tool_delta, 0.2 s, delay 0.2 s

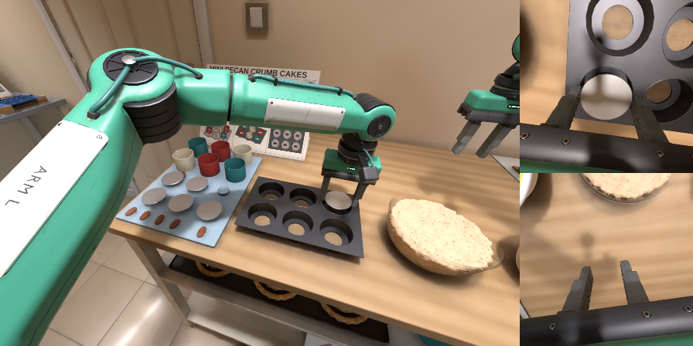R 470 241 389, 0 100 0, -95 0 30, 36. L 195 359 358, -1 100 0, -95 0 30, 63. Base. Head -1 38. Camera 1254, 0 62 79, 100 0 0

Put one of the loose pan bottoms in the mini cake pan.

R500500500 L500500509500500499515 B500500500
